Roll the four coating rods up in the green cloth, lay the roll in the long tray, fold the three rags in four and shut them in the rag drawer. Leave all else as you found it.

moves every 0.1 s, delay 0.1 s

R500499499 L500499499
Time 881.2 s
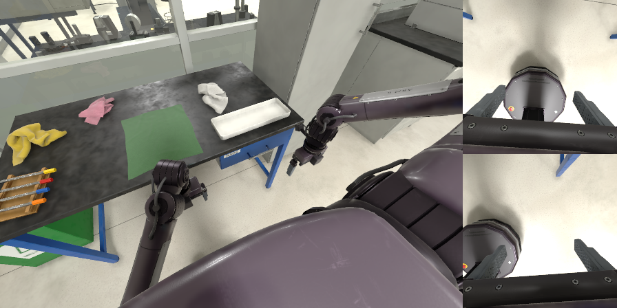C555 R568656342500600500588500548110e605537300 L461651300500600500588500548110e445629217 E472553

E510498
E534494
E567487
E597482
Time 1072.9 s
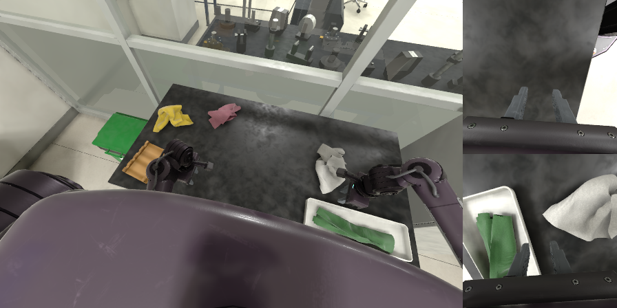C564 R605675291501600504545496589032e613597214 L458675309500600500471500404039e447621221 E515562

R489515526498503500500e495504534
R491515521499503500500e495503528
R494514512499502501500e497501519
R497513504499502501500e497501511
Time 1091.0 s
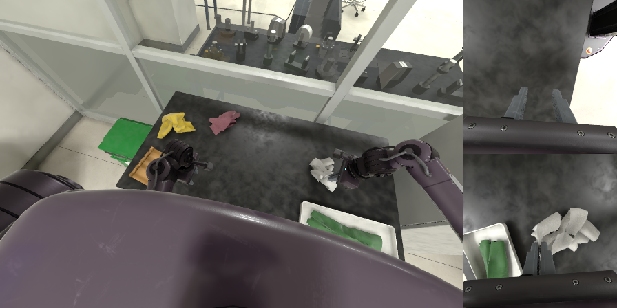C564 R597669307488598515547492588002e616592226 L458675309500600500471500404039e447622221 E515562

R488465506507498506500e508486494
R487466507507498506500
R486466507507499506500
R484465507507499506500
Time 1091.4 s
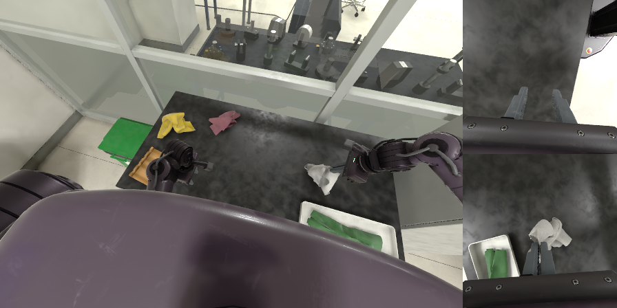C564 R591652311478594526546486588002e621583221 L458675309500600500471500404039e447621221 E515562

R481465507507500506500
R478466508507500505500
R476467508507500505500
R475467509508500506500
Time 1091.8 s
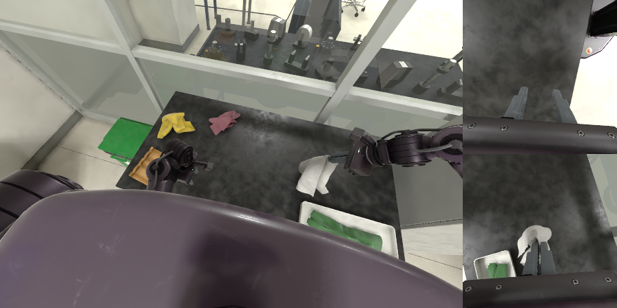C564 R583639314471589534547482587002e622581220 L458675309500600500471500404039e447621221 E515562

R474469509508500506500
R473470509507499506500
R472471510507499506500
R471473510508500506500
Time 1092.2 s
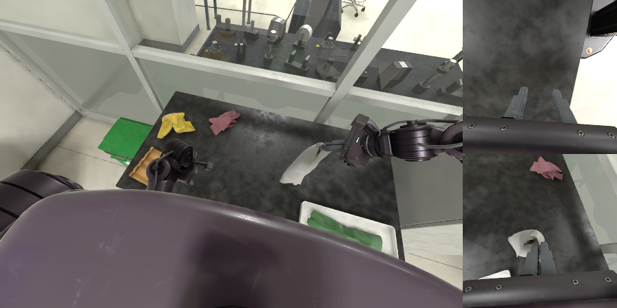C564 R570624319462581545548476584002e622581221 L458675309500600500471500404039e447621221 E515562

R470475509508500506500
R469477508506500506500
R468479509505500506500
R467481510505500506500
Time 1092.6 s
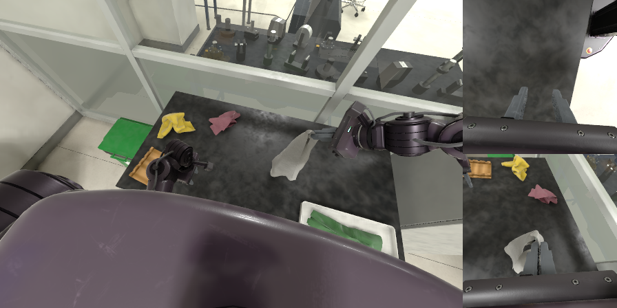C564 R559615323456574552551473582002e621583223 L458675309500600500471500404039e447621221 E515562

R467483510504501506500
R470486509504501505500
R476490506503500504500
R484493503502500503500
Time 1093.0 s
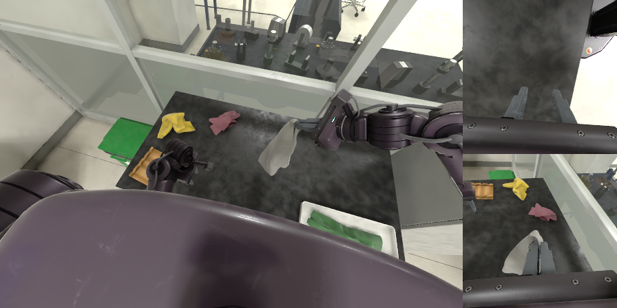C564 R546608327451566556554472580002e617589230 L458675309500600500471500404039e447621221 E515562

R491496501502500502500
hold
hold
R499499499
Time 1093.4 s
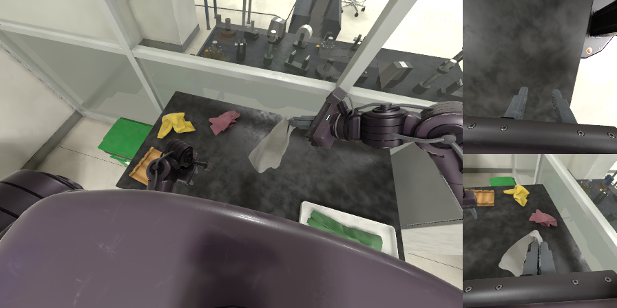C564 R543607328449564557554472579002e616591232 L458675309500600500471500404039e447621221 E515562

hold
hold
L501499501
L505499505502501499500
